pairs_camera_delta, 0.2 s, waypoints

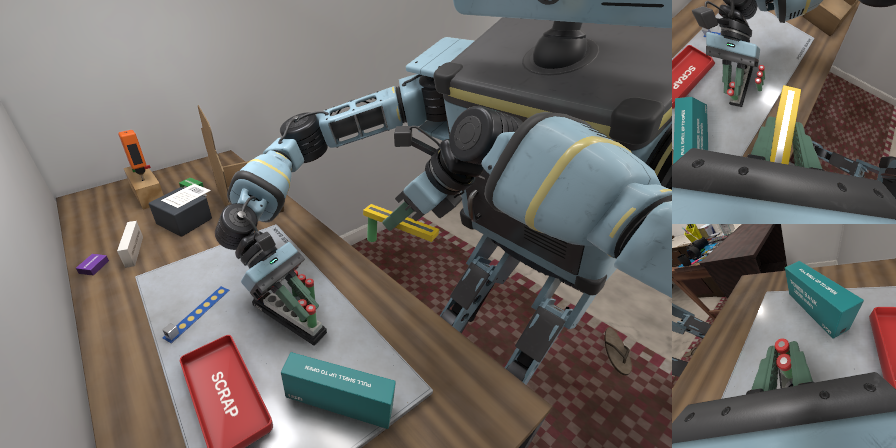R -54 159 672, 67 74 -11, -61 46 -64, 17. L 104 -10 622, -44 48 76, 62 -46 64, 24. Base. Camera 591, -3 -82 -57

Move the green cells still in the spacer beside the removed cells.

R: position x=+0 y=-9 z=-6 grip=-6 | L: position x=+0 y=+0 z=+0 rotation rx=+0.0 ry=+0.0 rz=+0.0 grip=-10 | base forward=+0 left=+0 turn_left=+0.0
